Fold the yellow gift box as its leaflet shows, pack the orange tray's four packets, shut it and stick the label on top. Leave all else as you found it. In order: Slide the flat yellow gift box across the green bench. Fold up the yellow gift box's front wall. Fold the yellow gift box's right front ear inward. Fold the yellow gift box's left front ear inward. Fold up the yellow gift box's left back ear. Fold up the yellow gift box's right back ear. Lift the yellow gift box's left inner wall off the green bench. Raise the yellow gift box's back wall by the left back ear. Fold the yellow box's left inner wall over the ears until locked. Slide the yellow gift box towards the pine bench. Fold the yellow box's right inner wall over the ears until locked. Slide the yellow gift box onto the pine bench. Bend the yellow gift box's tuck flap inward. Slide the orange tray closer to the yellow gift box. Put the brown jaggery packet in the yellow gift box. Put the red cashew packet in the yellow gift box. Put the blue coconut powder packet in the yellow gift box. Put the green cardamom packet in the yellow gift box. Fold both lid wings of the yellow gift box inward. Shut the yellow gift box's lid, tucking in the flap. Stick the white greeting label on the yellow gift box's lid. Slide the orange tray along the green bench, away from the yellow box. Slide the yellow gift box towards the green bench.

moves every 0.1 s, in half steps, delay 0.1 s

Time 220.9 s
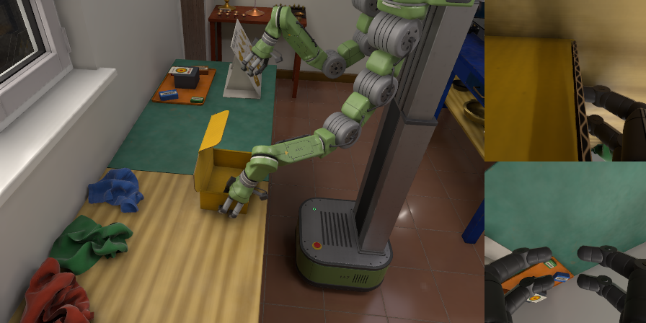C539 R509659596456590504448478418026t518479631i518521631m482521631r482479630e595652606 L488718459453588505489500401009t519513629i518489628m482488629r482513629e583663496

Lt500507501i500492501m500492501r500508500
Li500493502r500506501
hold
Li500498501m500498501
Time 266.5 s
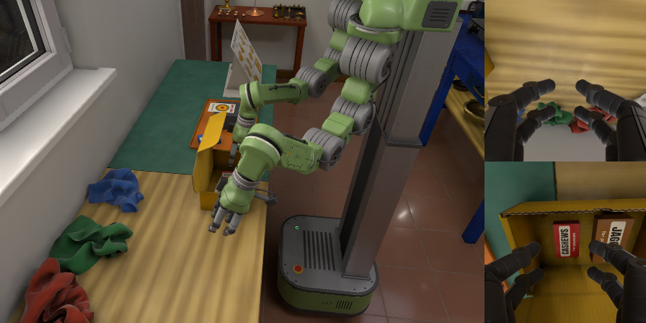C539 R497693498482598501488499401057t518463646i518536647m482536646r482464646e564646549 L488665397465593504489501401023t519520647i518480646m482480647r482520646e554644445

R503498501
hold
R502498510t500497500i500503500m500503500r500497500
R508492546500496500500t500492500i500509500m500509500r500491500
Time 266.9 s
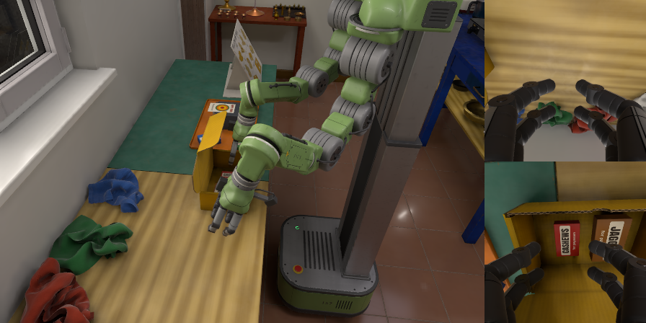C539 R498693498483598502488500401057t518463646i518536647m482536646r482464646e564645549 L488665397465594504489501401023t519520647i518480646m482480647r482520646e554644445

R513488585500492500500t500492500i500509500r500491500
R514486604500490500500t500494500
R514484609500490500500
R515484606502490499500
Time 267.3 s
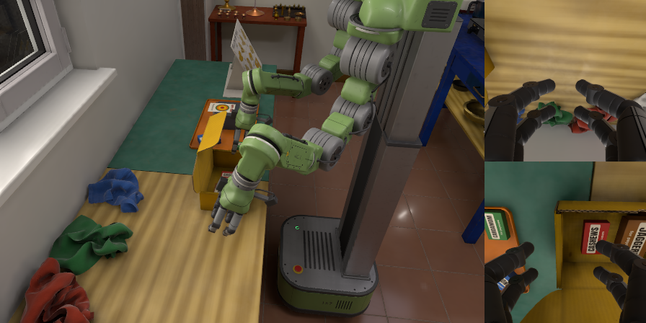C539 R500690516482598500494499400074t518455646i518545647m482544646r482456646e570647559 L488665397465593504489501401023t519520647i518480646m482480647r482520646e554644445

R512486605502490499500
R498490602502488499500e521512537
R479494599502486499500e504514526 Le499500498
R461496596502482499500
